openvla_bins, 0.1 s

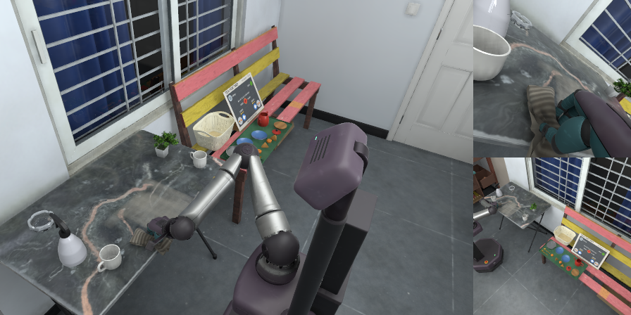R -302 310 1219, -19 70 69, -70 -59 41, 0, tips 27 44 121, 18 61 125, 4 46 125, -12 47 122, -27 49 109. Base. Camera 1771, 7 -78 -62

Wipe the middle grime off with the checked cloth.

135 119 140 127 136 134 0 128 128 128 128 128 128 128 128 128 128 128 128 128 128 128 128 128 128
